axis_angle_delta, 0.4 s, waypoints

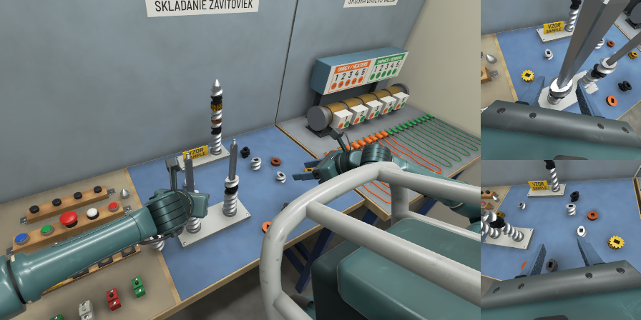R 450 -292 145, 71 29 -64, 38 -93 0, 62. L 488 44 148, 63 -41 -65, -55 -83 0, 62. Base. Camera 61 175 651, 65 -41 -64, -48 -87 7

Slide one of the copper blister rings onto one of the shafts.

right position: 0.0 0.0 0.0
left position: -5.4 0.0 1.6
base: 0.0 0.0 0.0
